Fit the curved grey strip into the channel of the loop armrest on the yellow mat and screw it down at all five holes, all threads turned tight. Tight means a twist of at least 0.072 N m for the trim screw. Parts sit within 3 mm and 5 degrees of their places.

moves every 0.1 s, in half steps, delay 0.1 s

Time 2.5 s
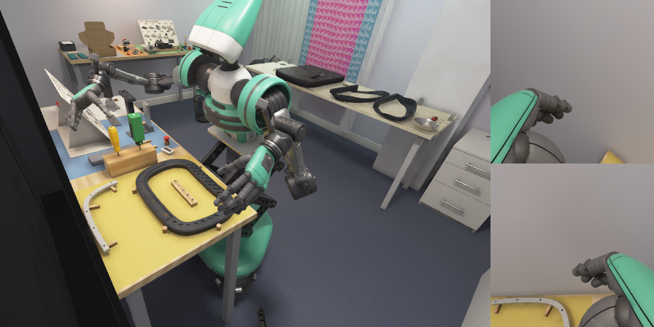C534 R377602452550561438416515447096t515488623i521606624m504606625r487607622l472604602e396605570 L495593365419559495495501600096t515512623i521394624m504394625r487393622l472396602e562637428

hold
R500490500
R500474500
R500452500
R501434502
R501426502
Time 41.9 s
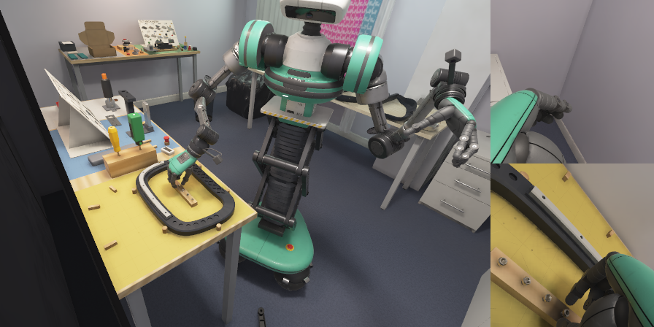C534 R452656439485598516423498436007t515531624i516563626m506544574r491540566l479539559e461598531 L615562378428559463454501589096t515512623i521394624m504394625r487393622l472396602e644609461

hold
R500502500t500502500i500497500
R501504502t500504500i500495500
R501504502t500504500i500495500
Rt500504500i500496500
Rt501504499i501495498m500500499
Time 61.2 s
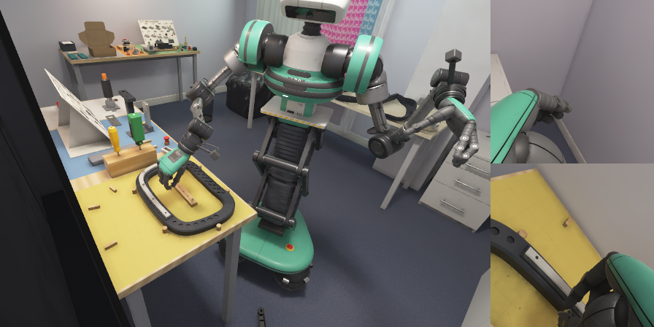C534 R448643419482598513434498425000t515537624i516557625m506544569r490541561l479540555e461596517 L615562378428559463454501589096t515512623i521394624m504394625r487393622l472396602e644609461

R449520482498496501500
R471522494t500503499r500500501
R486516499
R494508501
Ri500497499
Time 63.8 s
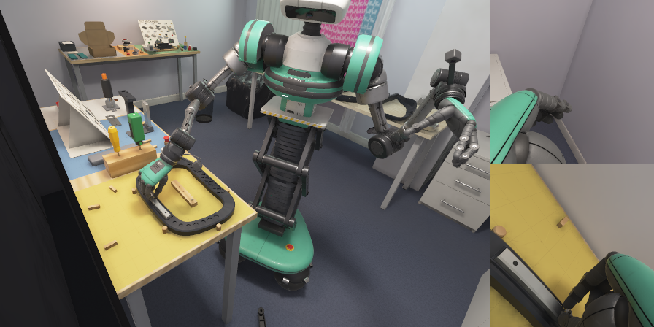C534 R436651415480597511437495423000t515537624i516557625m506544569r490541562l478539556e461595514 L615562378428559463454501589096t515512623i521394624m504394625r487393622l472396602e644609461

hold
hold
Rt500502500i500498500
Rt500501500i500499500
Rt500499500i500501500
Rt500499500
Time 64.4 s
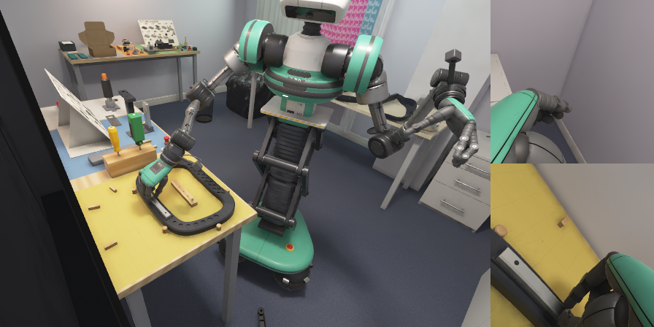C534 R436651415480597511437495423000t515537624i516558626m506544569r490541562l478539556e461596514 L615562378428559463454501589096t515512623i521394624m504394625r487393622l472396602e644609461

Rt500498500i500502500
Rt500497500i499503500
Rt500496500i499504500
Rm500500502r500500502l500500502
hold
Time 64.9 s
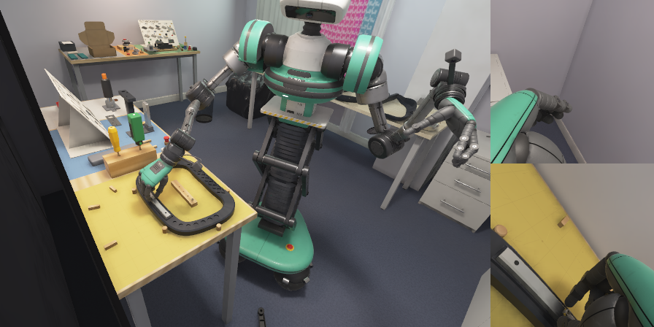C534 R436651415480597511437495423005t515533624i515561626m506544570r490541562l478539556e461596514 L615562378428559463454501589096t515512623i521394624m504394625r487393622l472396602e644609461

Rt500499500m500500502r500499503
R500496500m500500502r500500502l501500502
R501480502m500500502r500499501
R506464501m500500502r500500501
R532464506
R562476509502502499500
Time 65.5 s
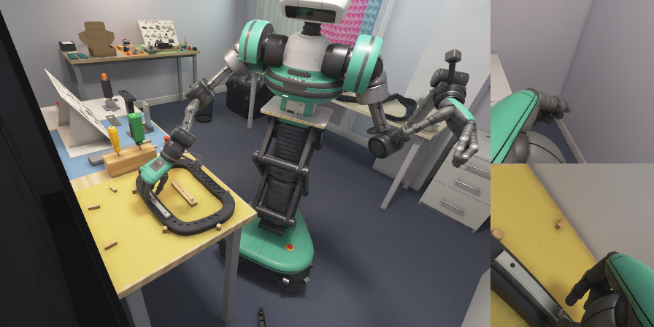C534 R436648415480597511437495423007t515532624i515563626m506544573r490540566l479539559e461595515 L615562378428559463454501589096t515512623i521394624m504394625r487393622l472396602e644609461

R588492514
R598502515501502497500e515518502
R604510516502502496500e519520500
R598516515502504496500e524522497
R575532511
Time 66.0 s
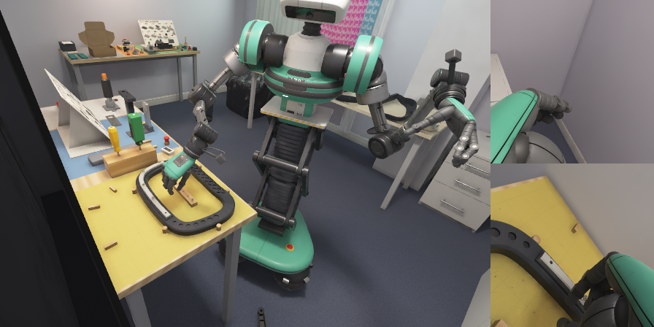C534 R457646419481598512436497424007t515532624i515563626m506544574r490541566l479539559e463599516 L615562378428559463454501589096t515512623i521394624m504394625r487393622l472396602e645609461

R545548508
R519548505
R508536502
R500520500
hold
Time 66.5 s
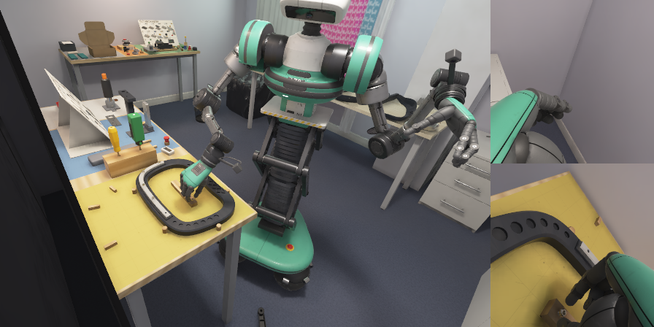C534 R468655421482598513434498425007t515532624i515563626m506544574r490541566l479539559e469603516 L615562378428559463454501589096t515512623i521394624m504394625r487393622l472396602e644609461

hold
hold
R498502501t501505500i501494500
hold
R500504500t500503500i500497500
R500502500t501505499i501494498m500500499r500500499l500500499
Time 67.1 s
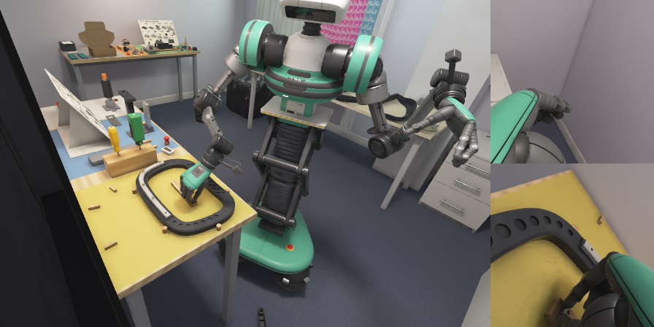C534 R468656421482598512435498424001t515535624i516558626m506544574r490541566l479539559e469603516 L615562378428559463454501589096t515512623i521394624m504394625r487393622l472396602e644609461

Rt500506499i501493498m500500497r500500497l500500497
Rt501506498i501493498
Rt501507498i501493498m500500497r500500497
Rt501505498i501494498m500500497r500500497l501501498
Rt501504499i501495499m500500497l501501498
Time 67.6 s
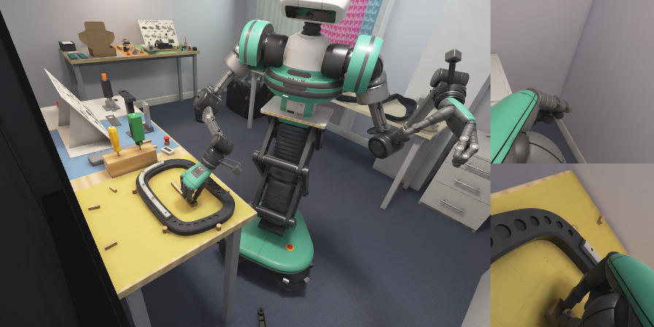C534 R468656420482598512435498424000t515536624i516557626m506544571r490541563l479539557e469603516 L615562378428559463454501589096t515512623i521394624m504394625r487393622l472396602e644609461

Ri501496499r500501498l500501498
hold
Rt500503499l500500501
Ri500497499m500500501r500500501
Rt500502500
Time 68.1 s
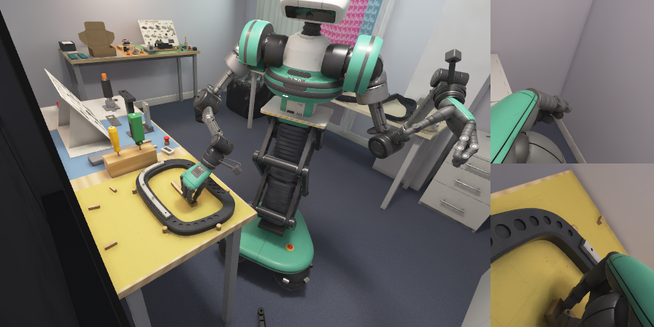C534 R468656420482598512434498424000t515536624i516557626m506544568r490541560l478540555e469603516 L615562378428559463454501589096t515512623i521394624m504394625r487393622l472396602e644609461

Ri500498499m500500502r500499502l500499501
R500496500i501497499
R501486502
R500472500i500498499l501500501
R500460500t501501499m500500501r500500501
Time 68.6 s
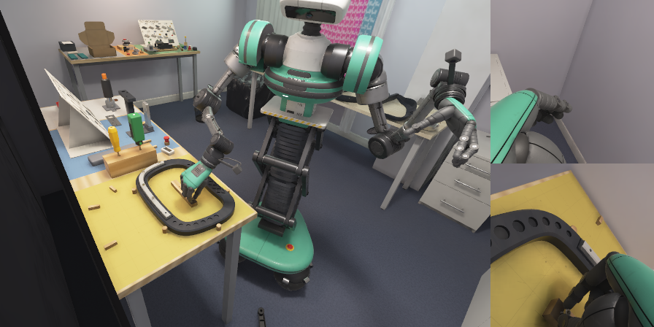C534 R468655421482598513434498424000t515536625i516557626m506544570r490540562l478539556e469603516 L615562378428559463454501589096t515512623i521394624m504394625r487393622l472396602e644609461

R492450491500498500500
R483444475500494500500m500499501r500500501l500500501
R465452454500488500500t500503500i500498500
R448472431500484500500
R441492423500482500500t500503499m500500499r500500499l500500499e492472449
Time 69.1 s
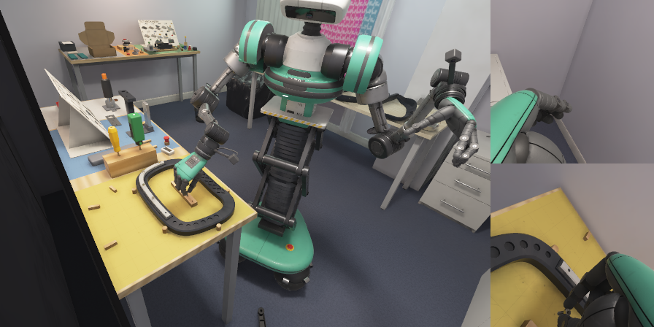C534 R463643414482598512439498421000t515536624i516557626m507543571r490540564l479539558e466600512 L615562378428559463454501589096t515512623i521394624m504394625r487393622l472396602e644609461

R442502425500482500500t500503499i501496499
R451508443500486500500t500502499i501497499
R463518466
R477522486497496499500m500500501r500500501l501500501
R486516497
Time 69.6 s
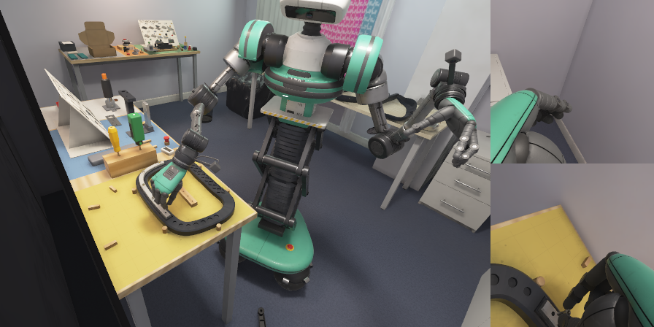C534 R451646400481598511448499415000t515536624i517556626m507543571r490540563l478539557e466595501 L615562378428559463454501589096t515512623i521394624m504394625r487393622l472396602e644609461

R493508500t500503499i500497499
R498502501
Rm500500499r500500499l500500499
hold
hold
R503504501
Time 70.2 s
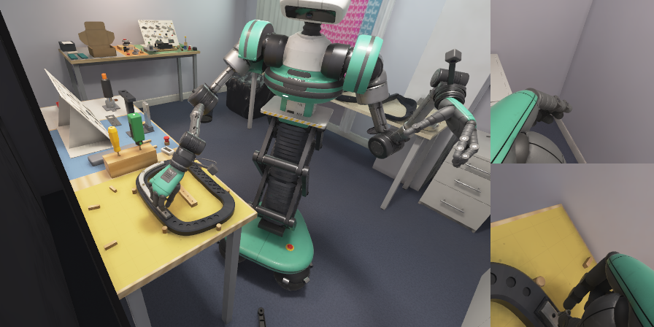C534 R450647399481598509449498414000t515536624i516556625m507543571r490540563l479539557e466595501 L615562378428559463454501589096t515512623i521394624m504394625r487393622l472396602e644609461

R506508501
R506508501
R500506500
R497504499
R497504499
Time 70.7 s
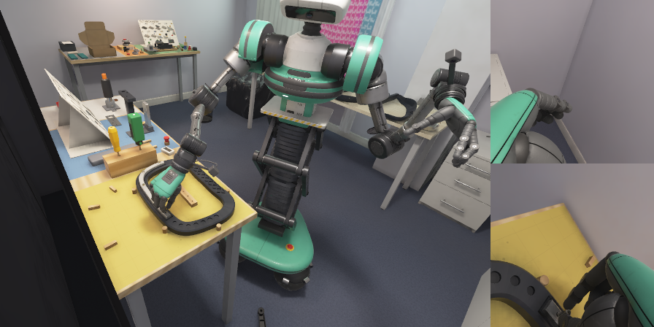C534 R451649400481598509449498414000t515536624i516556625m507543571r490540563l479539557e467595501 L615562378428559463454501589096t515512623i521394624m504394625r487393622l472396602e644609461

hold
R498502501
R498504501
hold
R500502500
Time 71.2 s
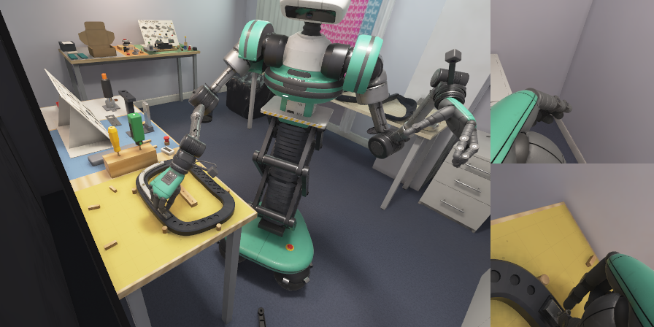C534 R450650400481598509449498414000t515536624i516556625m507543571r490540563l479539557e467595501 L615562378428559463454501589096t515512623i521394624m504394625r487393622l472396602e644609461

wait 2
R501504502
R501506502
R500508500
R499506498
R500504500
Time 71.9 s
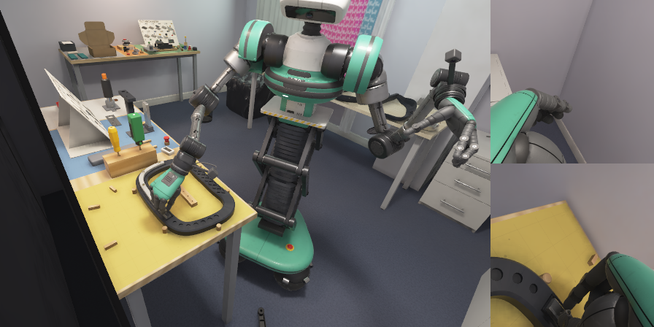C534 R450651400481598509449498414000t515536624i516556625m507543571r490540563l479539557e467596501 L615562378428559463454501589096t515512623i521394624m504394625r487393622l472396602e644609461

hold
hold
hold
Rt500502500i500498500
Rt500499500i500499500
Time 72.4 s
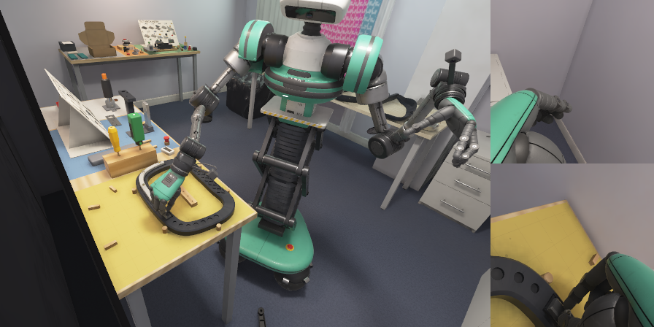C534 R450652400481598509449498414000t515536624i516556625m507543571r490540563l479539557e467596501 L615562378428559463454501589096t515512623i521394624m504394625r487393622l472396602e644609461

Ri500501500
Rt500498500i500502500
Rt500498500i500503500
Rt500497500i500503500
Rt500497500i499505500m500500501r500500501l500500501
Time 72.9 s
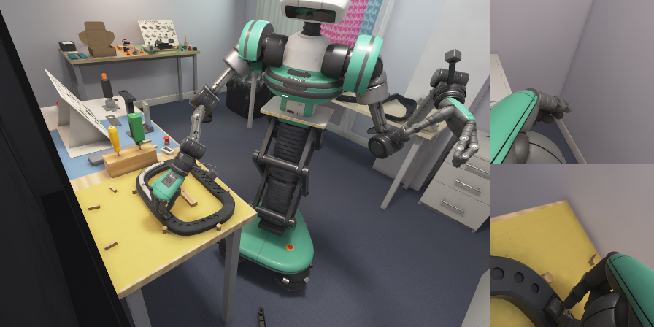C534 R450652400481598509449498414002t515534624i516558626m507543571r490540563l479539557e467596501 L615562378428559463454501589096t515512623i521394624m504394625r487393622l472396602e644609461

Rm500500502r500500502l500500502
hold
Rt501499500m500500502r500500502l500500502
R500488500
R500470500
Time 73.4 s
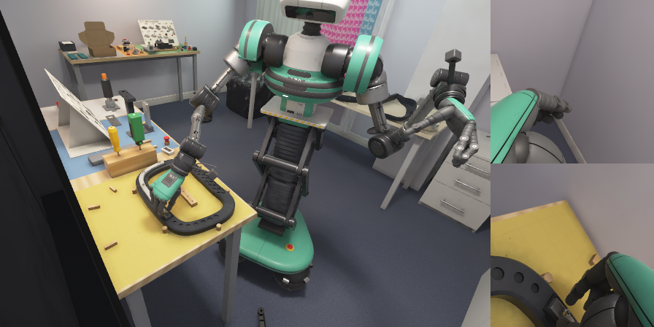C534 R450651400481598509449498414007t515531624i515563626m507543573r490540565l479539559e467596501 L615562378428559463454501589096t515512623i521394624m504394625r487393622l472396602e644609461

R494450509m500500501
R483438522
R478442530
R477454528
R485474521
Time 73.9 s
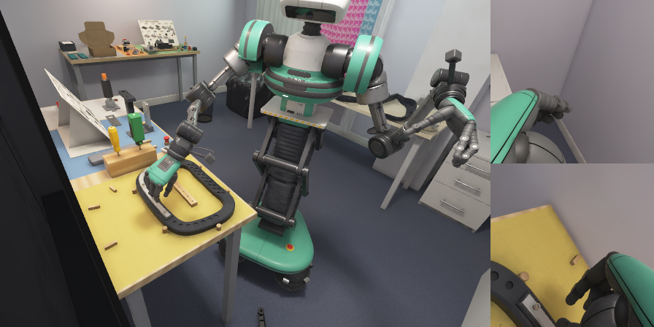C534 R447639404481598509449498414008t515531624i515563626m507543574r490540565l478539559e463594505 L615562378428559463454501589096t515512623i521394624m504394625r487393622l472396602e644609461

R492486510
hold
hold
hold
hold
R500500500t500495501i500506501m499500504r500500502
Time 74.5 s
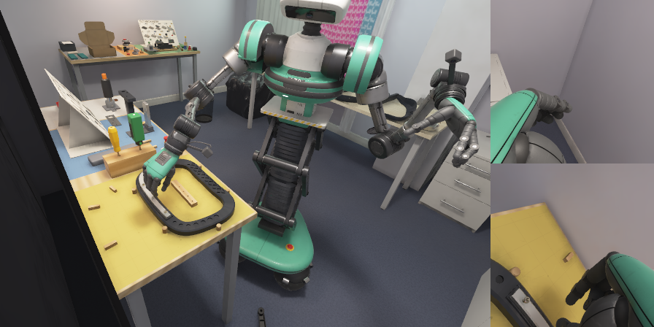C534 R445636405481598509449498414008t515531624i515563626m507543574r490540565l478539559e461593507 L615562378428559463454501589096t515512623i521394624m504394625r487393622l472396602e644609461

Rt499482503i499520502m499502519r499498514l501498505
Rt500471502i502528502m497522542r498510539l501500525
Rt500464498i504531498m497555545r496545553l497523546
Rt501473496i505524496m499553530r498564540l492558539
Ri504515496m501537509r499555516l492563517
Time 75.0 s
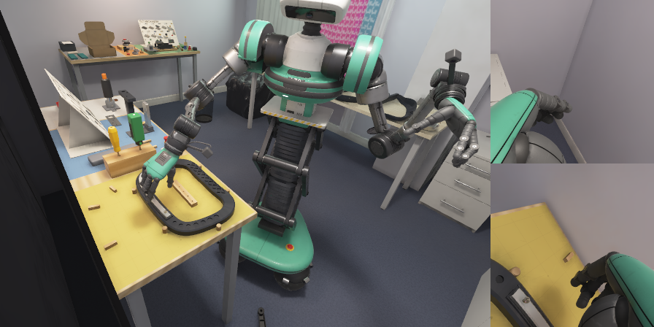C534 R445637405481598509449498414074t515498626i518596627m503577623r488563616l478547598e461593507 L615562378428559463454501589096t515512623i521394624m504394625r487393622l472396602e644609461

Rt500494498i503507498m501518500l497539499
Rr500511498l500514495
Rl500506497
Rm500502500r500502500
hold
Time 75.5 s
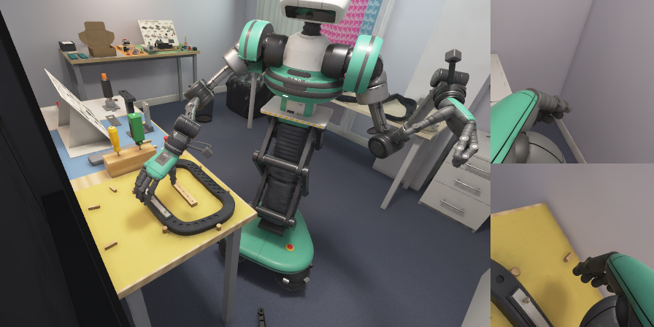C534 R445636405481598509449498414096t515488623i521606624m504606625r487607621l472603603e461593507 L615562378428559463454501589096t515512623i521394624m504394625r487393622l472396602e644609461

R497494507498502501500t500510502i500491502m500496500r500494500l500498501
R490480522494504501500t500515502i500485502m500490500r500489500l501493504
R481464542488504500500t500516501i500485501m500488500r500488500l501492504
R471448564481506500500t500511500i500489500m500488500r500488500l500493503e461482582
R464436579477510500500t500504500i500492500m500488500r500488500l500492503
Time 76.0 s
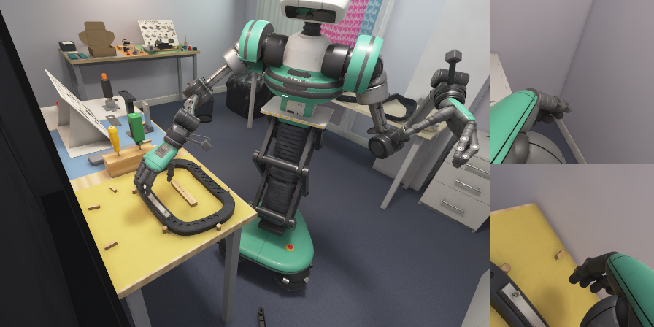C534 R443632411481598504447493416075t515503625i521591626m504596625r487595622l472597606e459592512 L615562378428559463454501589096t515512623i521394624m504394625r487393622l472396602e644609461

R459430586476510499500t500505500i500496500m500495500r500495500l500493503
R457430590477510497500i500497500m500495500r500495500l500493502
R455432591482510497500t500504500i499500500m499500500r500498500
R455438591487512494500t500499500i500499500m500499500r500499500l500499500
R455446587493512493500t500502500i500499500m500499500r500499500l500500499
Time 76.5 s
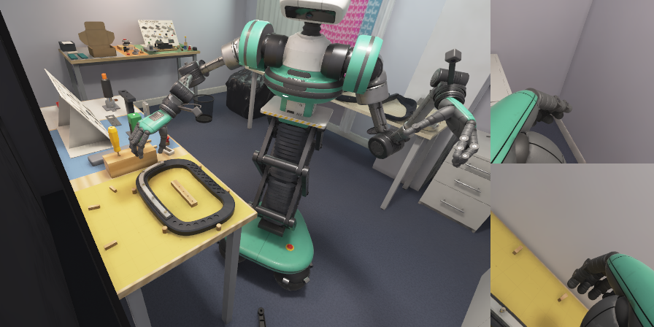C534 R432615432481597487439478424062t515509625i521585626m504587625r487585622l472587609e449581540 L615562378428559463454501589096t515512623i521394624m504394625r487393622l472396602e644609461

R456454581496510493500t500508500i500495500m500497500l501500500e476350580
R464464567500508493500t500501500i500500499m500499500l500499500e478304549
R475474548503504493500i500501500m500499500e492292514
R475478543505506492500e511330498
R476482541505506492500t500498500e521378499
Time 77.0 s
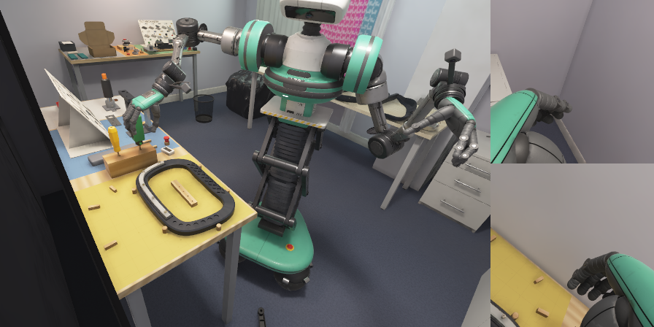C534 R423605448485598486433480429059t515511625i521584625m504585625r487585622l472586609e444542555 L615562378428559463454501589096t515512623i521394624m504394625r487393622l472396602e644609461

R467478553505508492500
R453474573510508489500
R443472591515510486500
R439480599517510485500
R446506587515510486500
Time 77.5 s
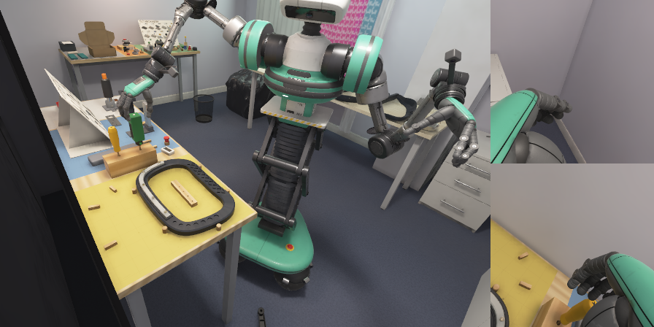C534 R413600466494600495427492433060t515510625i521584626m504585625r487585622l472586609e453513557 L615562378428559463454501589096t515512623i521394624m504394625r487393622l472396602e644609461

R457548564510506489500
R472584538
R485590518
R494576506
R500560500
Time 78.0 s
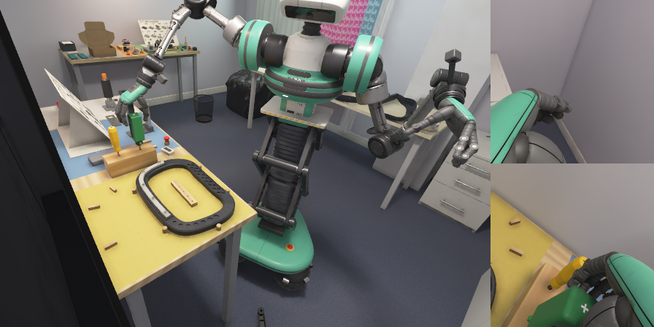C534 R405615478500600501424501435060t515510625i521584626m504585625r487585622l472586609e453514556 L615562378428559463454501589096t515512623i521394624m504394625r487393622l472396602e644609461

R502542499
R502522499
hold
R500500500
hold
Rt500502500i500496500m500496500
